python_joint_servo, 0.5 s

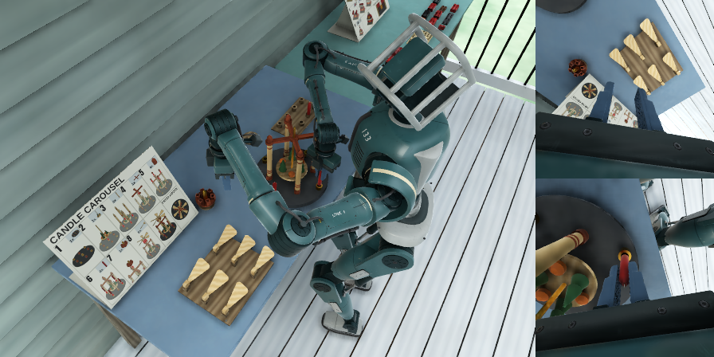R joints 96 13 -106 130 85 -75 51, 240 -12 97, 0 0 -100, -92 40 0, 13. L joints 121 54 -96 92 -71 108 -118, 450 297 353, 0 0 -100, -36 93 0, 32. Torso joints 403. Base. Camera 120 934 1249, 20 -59 -78, -95 -32 0
right.servo_j([1.674, 0.220, -1.852, 2.272, 1.480, -1.309, 0.894])
right.gripper.move(0.013)
left.servo_j([2.112, 0.934, -1.672, 1.602, -1.231, 1.894, -2.061])
left.gripper.move(0.032)
torso.move(0.403)
base.move(0.000, 0.000, 0.000)

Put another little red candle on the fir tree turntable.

right.servo_j([1.636, 0.211, -1.898, 2.257, 1.419, -1.289, 0.901])
right.gripper.move(0.000)
